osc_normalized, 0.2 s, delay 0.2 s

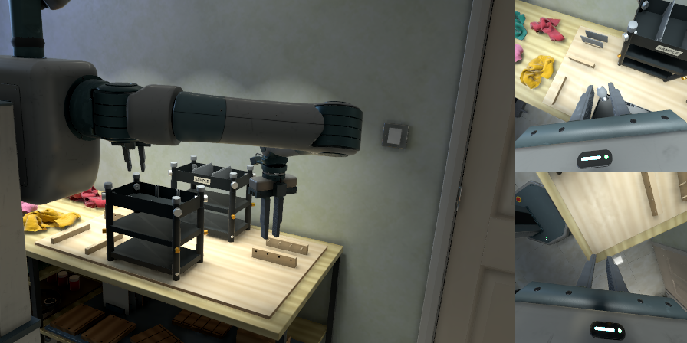R 464 -418 1015, 0 0 -100, 82 -57 0, 25. L 584 167 1093, 43 24 -87, 50 -87 0, 35. Base. Camera -626 -879 1511, 87 41 -26, 44 -90 5

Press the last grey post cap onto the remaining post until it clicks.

[0.000, 0.000, 0.000, 0.000, 0.000, 0.000, 0.60, 0.000, 0.000, 0.000, 0.000, 0.000, 0.000, 0.89, 0.000, 0.000, 0.000]
